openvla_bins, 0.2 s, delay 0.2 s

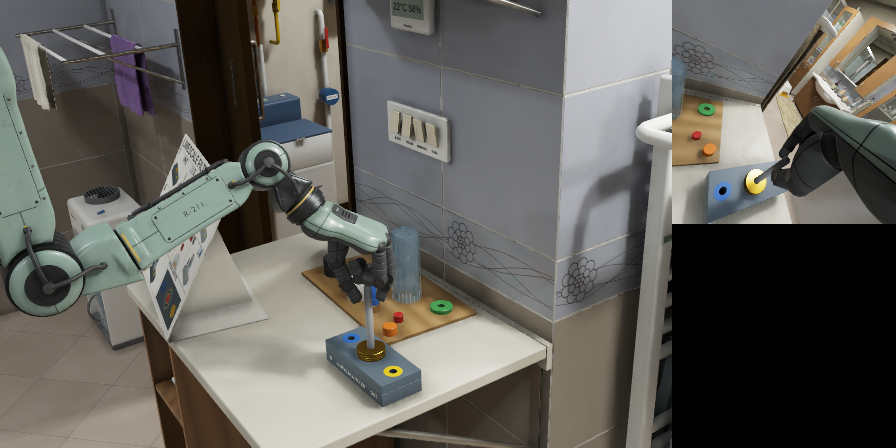R 50 107 1260, 15 92 37, 98 -8 -20, 10, tips 19 36 148, 21 76 150, 8 54 85, -13 49 78. Base. Camera 753, -7 -92 -39

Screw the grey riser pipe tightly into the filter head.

128 128 128 125 89 112 22 128 128 128 128 128 128 128 128 129 128 128 128 128 128 128
